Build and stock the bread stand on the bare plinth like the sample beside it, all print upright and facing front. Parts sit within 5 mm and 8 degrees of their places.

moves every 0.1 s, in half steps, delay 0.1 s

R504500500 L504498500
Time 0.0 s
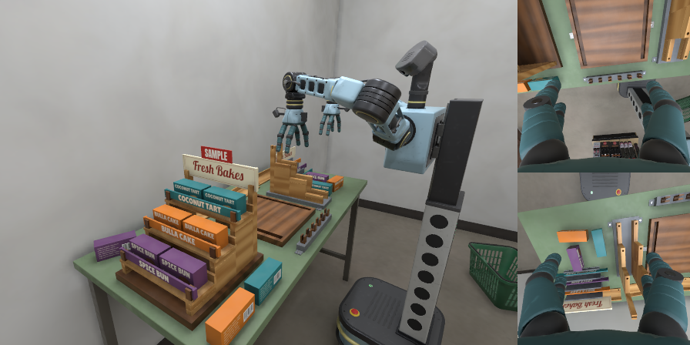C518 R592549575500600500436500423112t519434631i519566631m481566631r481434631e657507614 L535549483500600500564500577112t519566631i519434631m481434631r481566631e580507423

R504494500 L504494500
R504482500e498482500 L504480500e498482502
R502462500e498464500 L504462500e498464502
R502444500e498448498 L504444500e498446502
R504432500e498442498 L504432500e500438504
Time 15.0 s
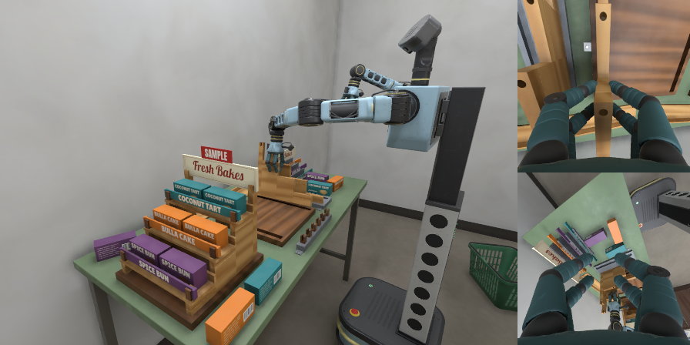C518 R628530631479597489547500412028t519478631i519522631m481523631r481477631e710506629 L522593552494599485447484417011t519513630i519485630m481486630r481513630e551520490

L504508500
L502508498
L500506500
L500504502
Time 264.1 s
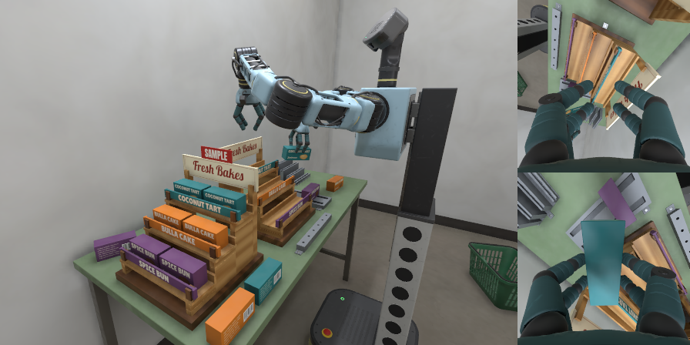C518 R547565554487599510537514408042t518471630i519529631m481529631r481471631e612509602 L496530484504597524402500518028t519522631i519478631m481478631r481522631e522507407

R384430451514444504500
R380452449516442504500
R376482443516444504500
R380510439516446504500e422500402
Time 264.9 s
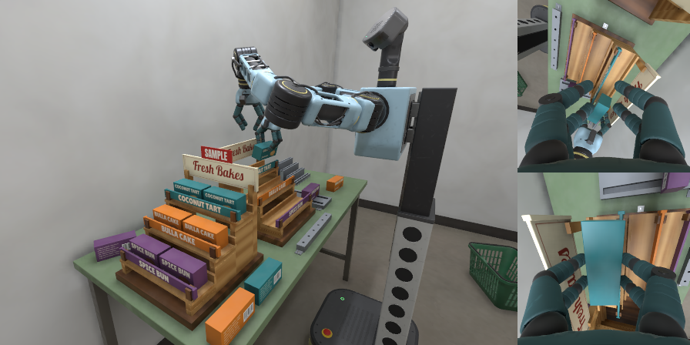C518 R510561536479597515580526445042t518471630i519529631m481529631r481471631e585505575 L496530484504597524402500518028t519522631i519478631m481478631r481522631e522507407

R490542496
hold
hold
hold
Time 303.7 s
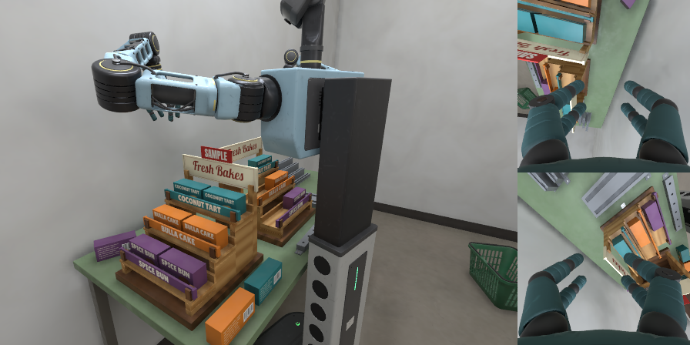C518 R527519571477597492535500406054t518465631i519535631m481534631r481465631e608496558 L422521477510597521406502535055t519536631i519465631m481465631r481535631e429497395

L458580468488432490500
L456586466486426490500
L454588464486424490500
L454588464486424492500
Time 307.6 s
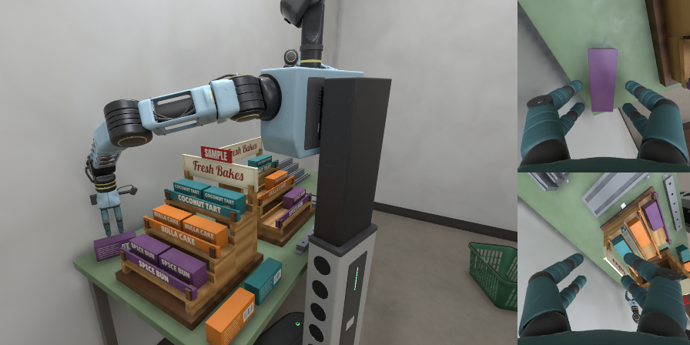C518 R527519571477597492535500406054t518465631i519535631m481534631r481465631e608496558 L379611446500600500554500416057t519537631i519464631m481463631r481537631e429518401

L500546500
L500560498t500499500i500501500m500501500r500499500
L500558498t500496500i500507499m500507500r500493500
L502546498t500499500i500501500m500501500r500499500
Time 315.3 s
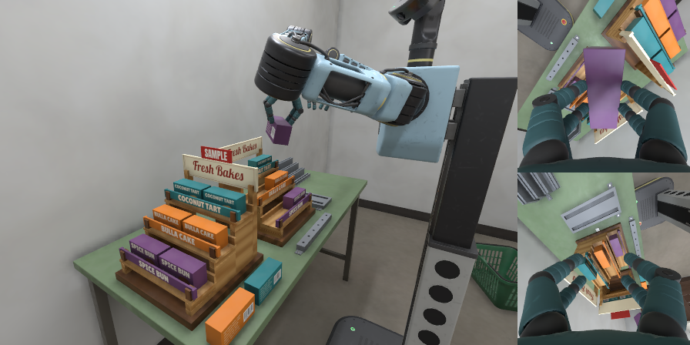C518 R571519556480597486558500419054t518465631i519535631m481534631r481465631e651496564 L521521453481598511403483482042t519529631i519471631m481471631r481529631e517491374

hold
hold
hold
hold
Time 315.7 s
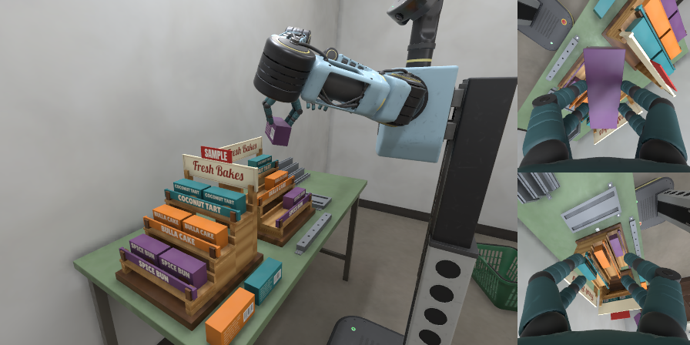C518 R569519556480597486558500419054t518465631i519535631m481534631r481465631e651496564 L519522453482598511403484482042t519529631i519471631m481471631r481529631e516490375

hold
hold
hold
hold
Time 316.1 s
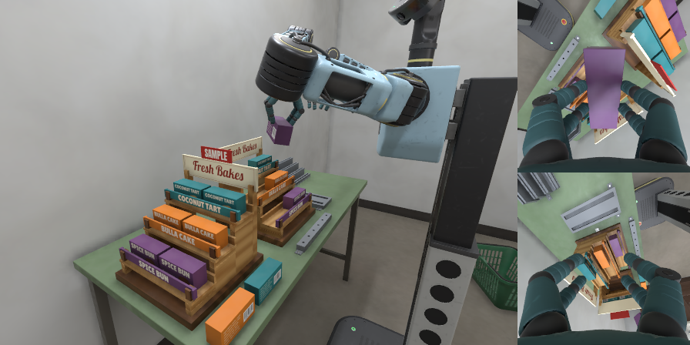C518 R571519556480597486558500419054t518465631i519535631m481534631r481465631e652496564 L521521453481598511403484482042t519529631i519471631m481471631r481529631e517490375

R500502498 L500502498
R504512498e498514500 L504512498e500514500
R504530498e498532500 L504528496e500532502
R504544498e498548500 L504544498e500548502
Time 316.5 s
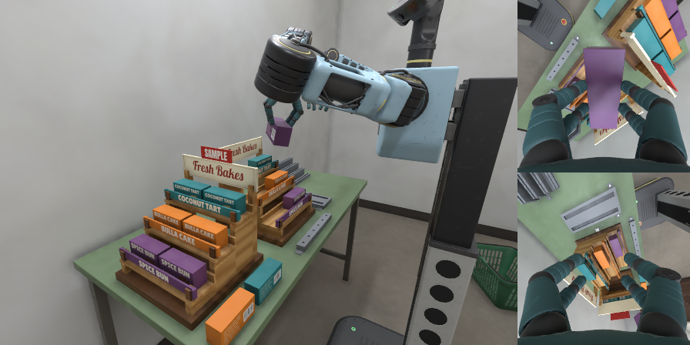C518 R570521556480597486558500419054t518465631i519535631m481534631r481465631e652498564 L520524452482598511403484482042t519529631i519471631m481471631r481529631e517492375

R502550498e496554500 L502550498e500554502
R500544498e496546500 L500544498e500546502
R500528498e496530500 L500528498e500528502
Le498516502
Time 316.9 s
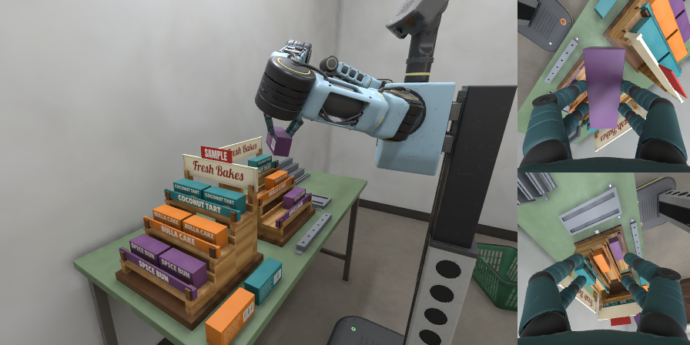C518 R570528556480597486558500419054t518465631i519535631m481534631r481465631e652504564 L520531453482598511403484482042t519529631i519471631m481471631r481529631e517499375

hold
hold
hold
R502500498 L502498498
hold
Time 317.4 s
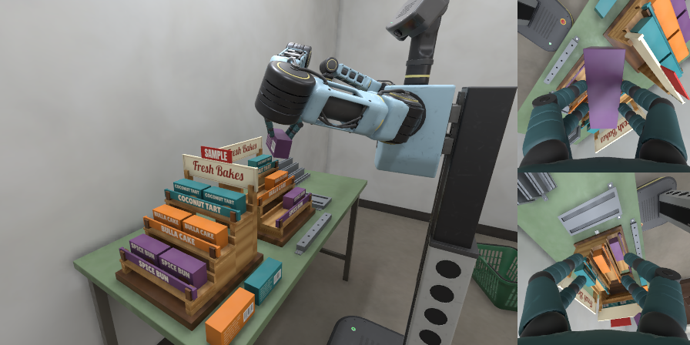C518 R570529556480597486558500419054t518465631i519535631m481534631r481465631e652506564 L520532452482598511403484482042t519529631i519471631m481471631r481529631e516501375

L504504500500504500500
L506518506500510502500
L508538514498518504500
L510560524496530506500
L512582534494540508500
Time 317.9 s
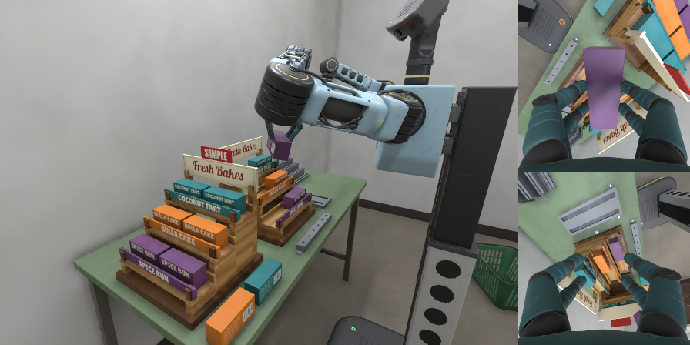C518 R570529556480597486558500419054t518465631i519535631m481534631r481465631e652506564 L521535454481598512402482489042t519529631i519471631m481471631r481529631e516502376

L516602542492548510500e484532534
L518616548492554512500e484534542
L520624552492556512500e484538550
L522630554492556512500
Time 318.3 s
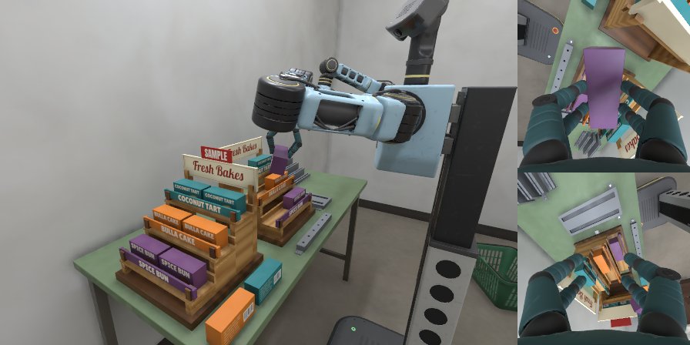C518 R570529556480597486558500419054t518465631i519535631m481534631r481465631e652506564 L522550460479597512403478511042t519529631i519471631m481471631r481529631e514506380

L522634556492552512500
L522636556494546510500
L520638558496538508500
L520634554496528506500
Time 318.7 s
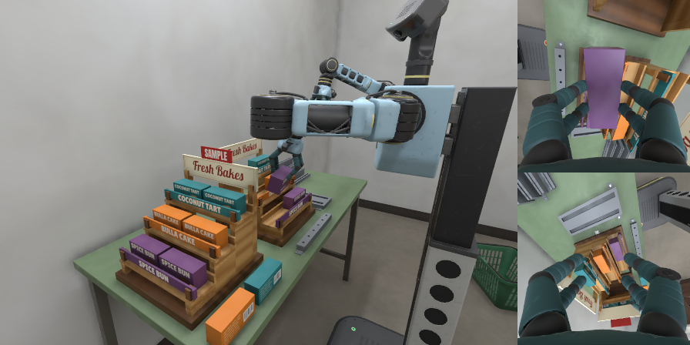C518 R570529556480597486558500419054t518465631i519535631m481534631r481465631e652506564 L525571470477596513412474540042t519529631i519471631m481471631r481529631e511514391

L520624548498520506500
L516606538500512504500
L512582526e508536540
L508558514
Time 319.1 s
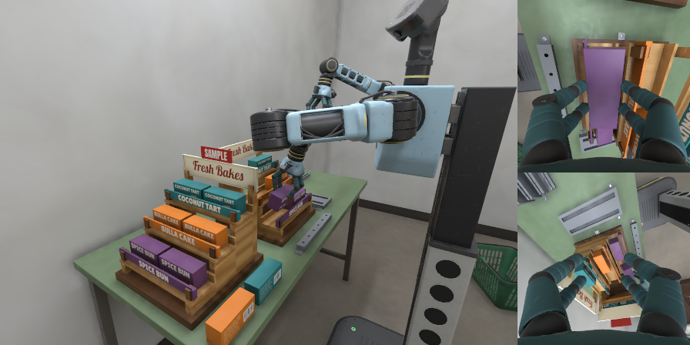C518 R570529556480597486558500419054t518465631i519535631m481534631r481465631e652506564 L528592478476596514419472552042t519529631i519471631m481471631r481529631e512524402

L504532506
hold
hold
Lt500492499i500514496m500514496r500485496
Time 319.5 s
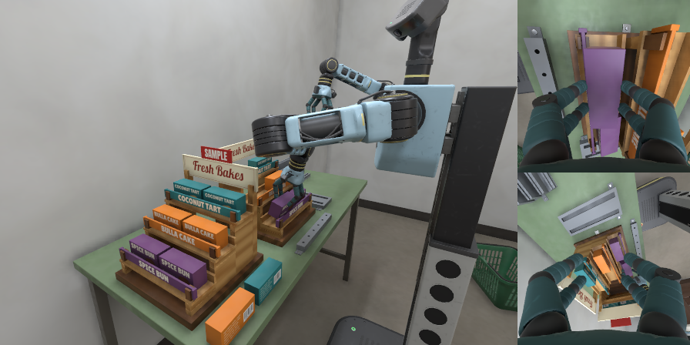C518 R570529556480597486558500419054t518465631i519535631m481534631r481465631e652506564 L529600481476596515420472553042t519529631i519471631m481471631r481529631e513527405

hold
hold
hold
hold
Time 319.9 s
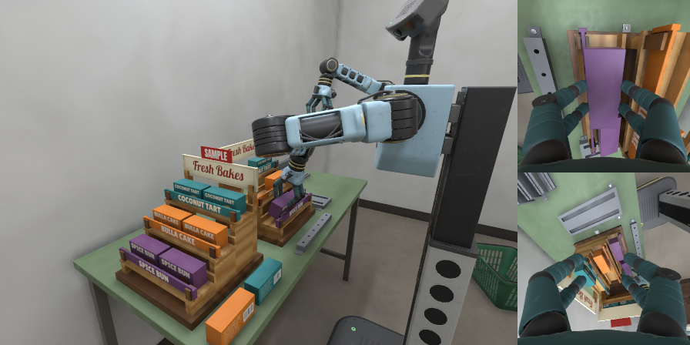C518 R570529556480597486558500419054t518465631i519535631m481534631r481465631e652506564 L529600481476596515420472553042t519529631i519471631m481471631r481529631e513527405

hold
L498498496
hold
hold
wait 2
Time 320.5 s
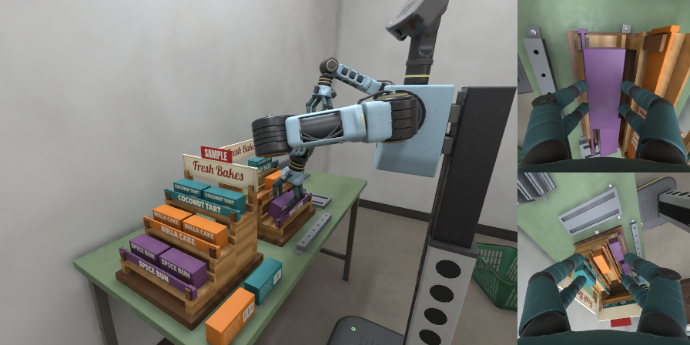C518 R570529556480597486558500419054t518465631i519535631m481534631r481465631e652506564 L529600480476596515420472553042t519529631i519471631m481471631r481529631e512527404

L500498498
L496498498
L494498498502500500500
L492498498
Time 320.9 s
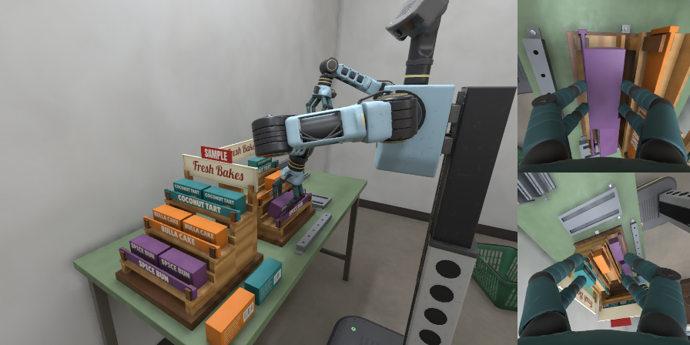C518 R570529556480597486558500419054t518465631i519535631m481534631r481465631e652506564 L528600480476596515420472553042t519529631i519471631m481471631r481529631e512527404

L492500498
L496504498
L498510498
L500512498
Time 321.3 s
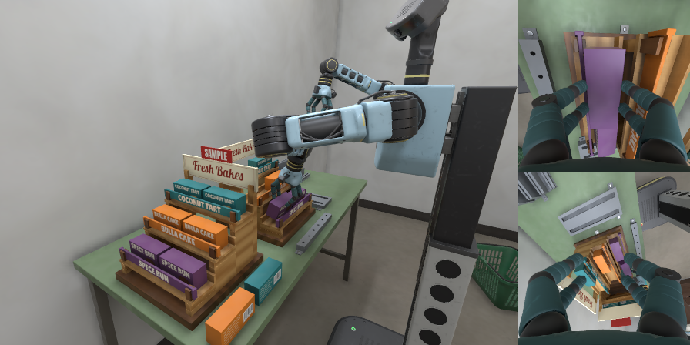C518 R570529556480597486558500419054t518465631i519535631m481534631r481465631e652506564 L527600480476596516420471552042t519529631i519471631m481471631r481529631e512527404

L500512498
L502512498
L502512496
L502512496502500500500
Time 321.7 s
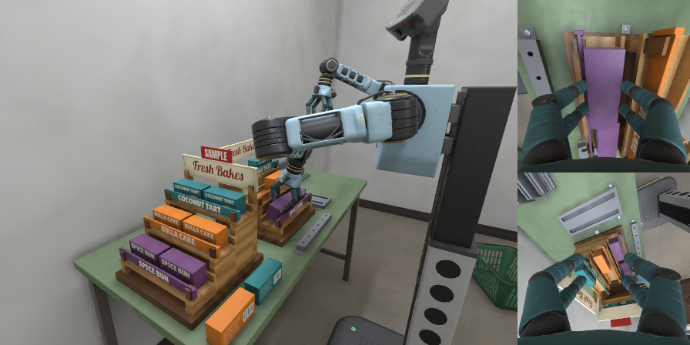C518 R570529556480597486558500419054t518465631i519535631m481534631r481465631e652506564 L527603481476596515420471552042t519529631i519471631m481471631r481529631e513528404

L500512498
L500512498
L502510498
hold
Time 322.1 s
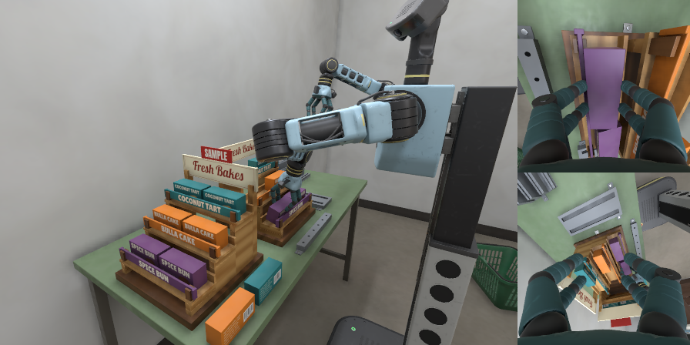C518 R570529556480597486558500419054t518465631i519535631m481534631r481465631e652506564 L527605481476596516420471552042t519529631i519471631m481471631r481529631e513529404

hold
hold
L500498498
hold
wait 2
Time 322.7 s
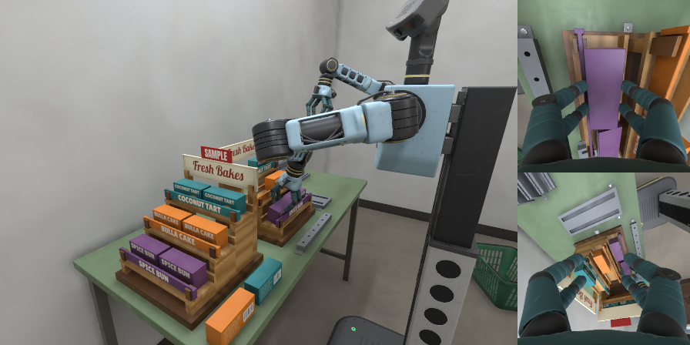C518 R570529556480597486558500419054t518465631i519535631m481534631r481465631e652506564 L527605481476596516420471552042t519530631i519472631m481472630r481530631e513529404

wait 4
Lt500493499i500511498m500510498r500488497
Lt500497499i500504499m500504499r500495499
Lt500501500i500499500m500499500r500501500
Lt500503500i500497500m500497500r500503500
Lt500503500i500497500m500497500r500503500
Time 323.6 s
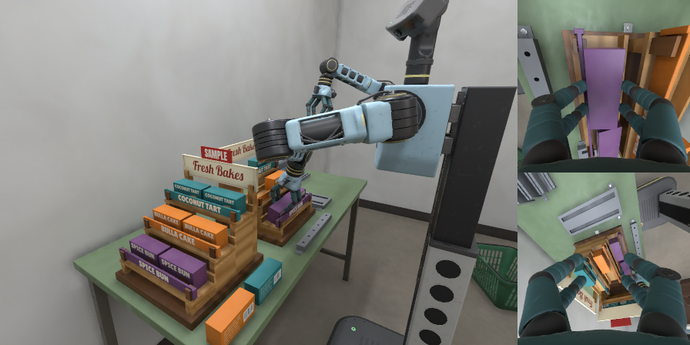C518 R570529556480597486558500419054t518465631i519535631m481534631r481465631e652506564 L527605481476596516420471552044t519530631i519471631m481471630r481530631e513529404

hold
Lt500503500i500497500m500497500r500503500
L504492496t500502500i500498500m500498500r500502500
L508484494
